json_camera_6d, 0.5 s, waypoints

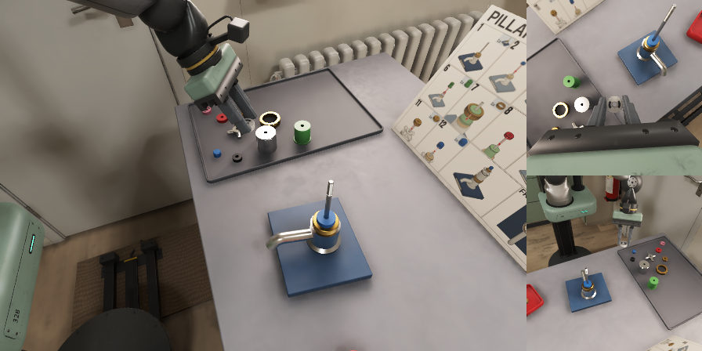R -31 -102 546, 50 64 59, -25 76 -60, 28. Base. Camera 530, -9 -64 -76
{"arm": {"position": [-0.031, -0.102, 0.546], "rotation": [0.827, -0.153, -0.540, -0.254, 0.756, -0.603], "gripper": 0.028}, "base": [0.000, 0.000, 0.000]}

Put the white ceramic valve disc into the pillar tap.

{"arm": {"position": [0.085, -0.030, 0.400], "rotation": [0.730, 0.030, -0.683, -0.511, 0.686, -0.517], "gripper": 0.000}, "base": [0.000, 0.000, 0.000]}
